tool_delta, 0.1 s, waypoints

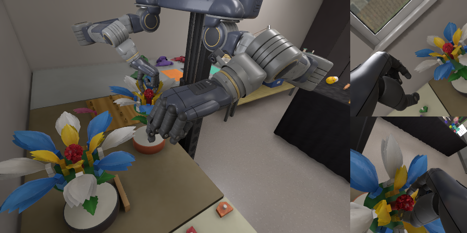R -82 323 654, 0 100 -5, 100 0 7, 20, tips 15 23 125, 14 72 126, 6 43 74, -10 40 66, -21 39 59. L -2 220 247, -32 94 -12, 88 35 34, 19, tips 15 -23 125, 15 -71 126, 7 -44 75, -10 -40 66, -21 -39 59. Base. Camera 625, 5 57 82, 100 -9 0

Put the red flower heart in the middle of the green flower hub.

R499501489499499500504t500497500i500503500m500500501r500500500l500500500 L500500500500501500499t500500500i500500500m500500500r500499500l500500500 B500500500
